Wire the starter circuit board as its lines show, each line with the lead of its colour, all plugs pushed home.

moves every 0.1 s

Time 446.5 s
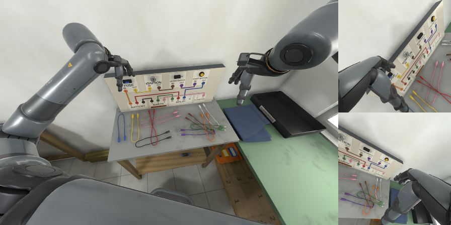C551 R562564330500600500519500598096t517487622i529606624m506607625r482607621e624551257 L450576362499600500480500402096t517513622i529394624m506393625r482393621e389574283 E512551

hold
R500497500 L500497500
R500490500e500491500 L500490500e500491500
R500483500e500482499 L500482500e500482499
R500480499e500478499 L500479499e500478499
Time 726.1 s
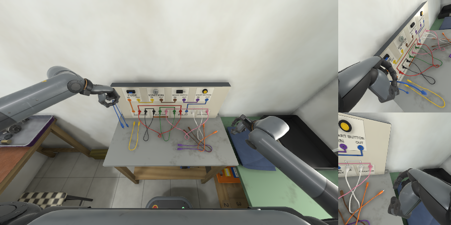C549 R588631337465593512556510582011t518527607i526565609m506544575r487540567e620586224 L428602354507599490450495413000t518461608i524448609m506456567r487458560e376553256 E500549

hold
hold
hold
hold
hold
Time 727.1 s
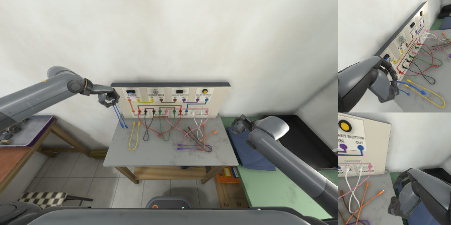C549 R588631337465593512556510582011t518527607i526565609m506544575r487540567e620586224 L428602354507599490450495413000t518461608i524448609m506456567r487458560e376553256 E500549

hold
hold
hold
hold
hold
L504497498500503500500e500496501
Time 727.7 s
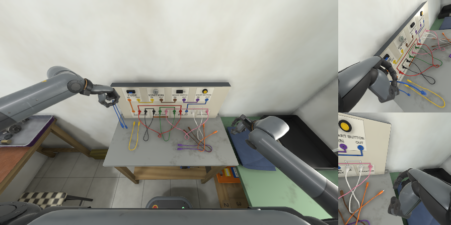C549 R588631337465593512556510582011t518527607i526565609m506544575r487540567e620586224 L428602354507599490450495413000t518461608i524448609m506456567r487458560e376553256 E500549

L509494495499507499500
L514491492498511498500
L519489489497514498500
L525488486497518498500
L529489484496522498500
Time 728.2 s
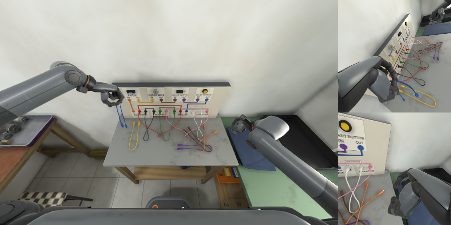C549 R588631337465593512556510582011t518527607i526565609m506544575r487540567e620586224 L437597349507599485431494427000t518461608i524448609m506456567r487458560e377553260 E500549

L534490481494526498500t500496498i500503498
L538493479493529498500i500504498
L538500479493529499500t500495497m500500498r500500499
L537506479494528499500i499505497r500500498
L533511481494524500500t500496498i500503498m500499498
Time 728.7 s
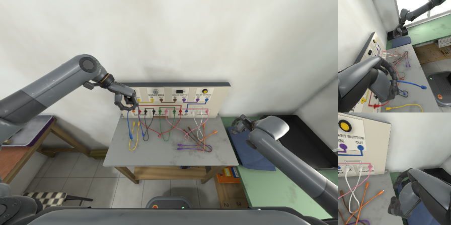C549 R588631337465593512556510582011t518527607i526565609m506544575r487540567e620586224 L456595337498596472404490473000t518461608i524449609m506456566r487458559e384562275 E500549

L529515483495521500500t500497498m500499500r500501500
L528520486496517500500m500500501r500500501
L530526488497513501500
L533530490498510501500m500501501r500500501
L537531492499507500500m500500501
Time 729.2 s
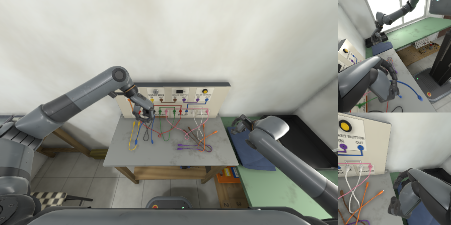C549 R588631337465593512556510582011t518527607i526565609m506544575r487540567e620586224 L473608330487593467401488505000t518461608i524449609m506456566r487458559e395571286 E500549

L541528493500505500500t500496498e522514515
L544525493501503500500t500495498i500504498m500500499
L544525493501502500500m500500498r500499499
L543529492500502500500t500494497i499505497r500499498
L540532494500502499500t500493497m500499498
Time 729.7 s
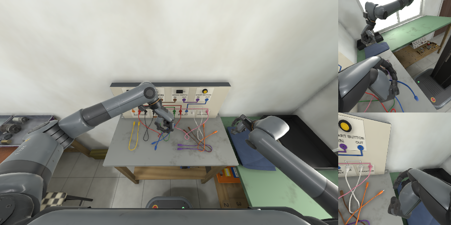C549 R588631337465593512556510582011t518527607i526565609m506544575r487540567e620586224 L496623326484593467402487512000t518461608i524449609m506456565r487458559e410580294 E500549

L537535494501502499500i500506496r500500498
L535537494501502500500
L533539495m500500499
L530540496501501499500
L528542495501502499500
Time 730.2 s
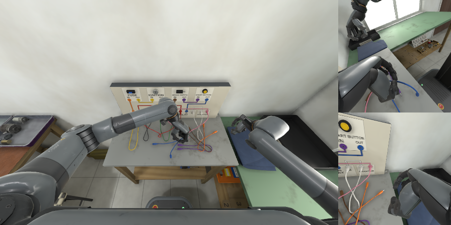C549 R588631337465593512556510582011t518527607i526565609m506544575r487540567e620586224 L515644324483593468402487516000t518461608i524448609m506455564r486458557e427589297 E500549

L526545496
L522545497500501499500
L517541497
L513536497501500500500r500499500
L508526499
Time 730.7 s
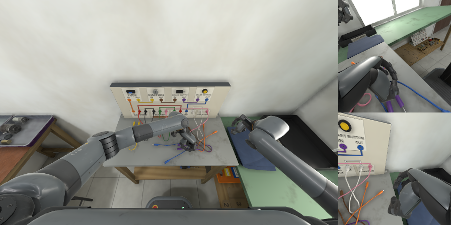C549 R588631337465593512556510582011t518527607i526565609m506544575r487540567e620586224 L527667322482593468402488518000t518461608i524448609m506455563r486457557e443596295 E500549

L504517500
L502508500t500494497i499505497
L500502500t500496498i500504498
Lt500497498i500503498m500500502r500501501
Lm500501503r500501502
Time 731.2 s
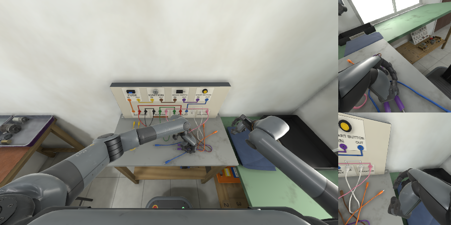C549 R588631337465593512556510582011t518527607i526565609m506544575r487540567e620586224 L528672322483593469402488518000t518461608i524448609m506455564r486457557e446597294 E500549

Lr500501503
L501498501m500500502r500501502
L502496502
L504494503m500500501
L505494504
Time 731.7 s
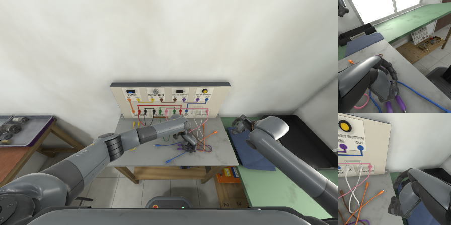C549 R588631337465593512556510582011t518527607i526565609m506544575r487540567e620586224 L529671322483593469402488518000t518461608i524449609m506456567r487458560e446597294 E500549

L508496506
L510498508500501500500
L509500508
L507500506r500500501
L505500504
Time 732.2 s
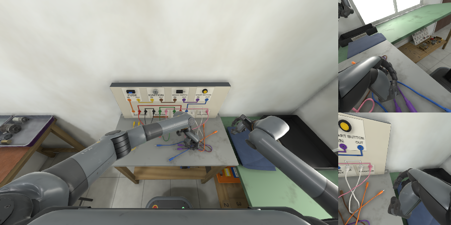C549 R588631337465593512556510582011t518527607i526565609m506544575r487540567e620586224 L533670326482593469403488519000t518461608i524449609m506456567r487459560e453595296 E500549

L504500504
hold
hold
hold
Lt500498499i500502499m500500501
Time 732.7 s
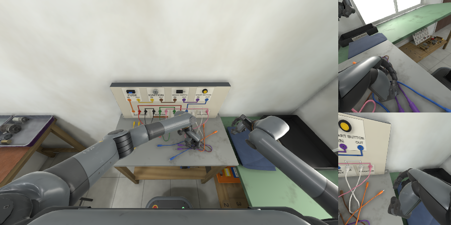C549 R588631337465593512556510582011t518527607i526565609m506544575r487540567e620586224 L535670327482593469402488518000t518461608i524449609m506456567r487458560e456594296 E500549

Lt500503499i501495500m500500504r500501503
Lt499509500i501489500m500500506r500501505
L500499500t499511500i501487500m500500506r500501505
Lm500500504r500500504
Lt500504500r500500502
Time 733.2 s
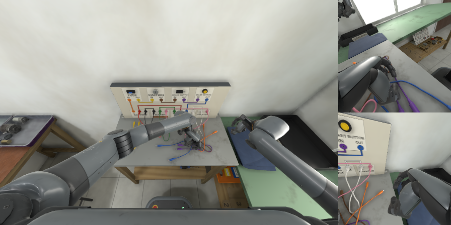C549 R588631337465593512556510582011t518527607i526565609m506544575r487540567e620586224 L535669327482593469402488518009t517471608i525436609m506456574r487460566e455594296 E500549

hold
hold
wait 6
L500498500
L500494500e496496504
L499488500
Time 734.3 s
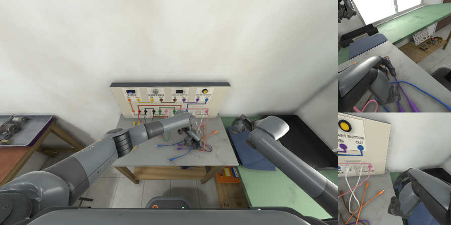C549 R588631337465593512556510582011t518527607i526565609m506544575r487540567e620586224 L534667327482593469402488518010t517472608i526435609m506456575r487460567e455593297 E500549

L498482500500499500500
R495501499 L492476501500495500500
R487503499500499500500 L483472501500490500500
R476505498500498501500 L470474503499484500500
R466508497500497501500 L458480504499477499500
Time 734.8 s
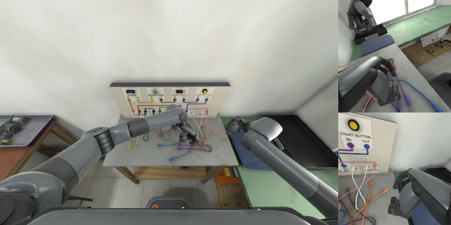C549 R581633337464592511554511583011t518527607i526565609m506544575r487540567e619588225 L525654328489594467401488499010t517472608i526435609m506456575r487460567e437592297 E500549

R460511496500496500500e493513509 L451486503499473499500
R454512496500496500500e491516512 L448489503499471500500
R450513495500496501500e487520513 L448490504499470500500
R449513495500496502500e484522513 L449490504499471500500
R450513495500495501500e482522514 L449490503499471500500
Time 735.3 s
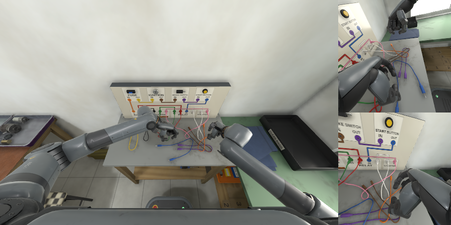C549 R555640334462592508547512587011t518527607i526565609m506544575r487540567e613598231 L498648330509593466416489447010t517472608i526435609m506456575r487460567e405592281 E500549

R449514495500495501500e480522515 L448491503499471499500
R449514495500495501500e478521515 L448491503499471499500
R450514495500496501500e477520515 L449490503499471500500
R450514495499496501500 L450490503499471500500
R450513495499495502500 L450491503500471500500
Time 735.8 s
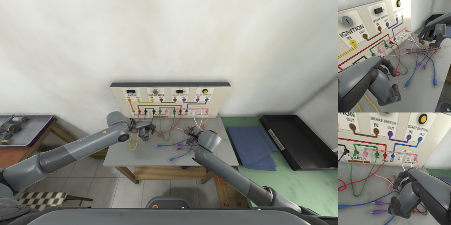C549 R526648331460592504539513591011t518527607i526565609m506544575r487540567e600610240 L470642332528593476458489410010t517472608i526435609m506456575r487460567e386586258 E500549

R449513496500495502500 L449491503500471500500
R449513495500496501500e472514515 L450491503500471500500
R450514495500496501500e472512516 L450490503500471500500
R450515496500495501500e470511515 L450490503500471500500
R456516496500495501500e472509512 L450491502499471500500
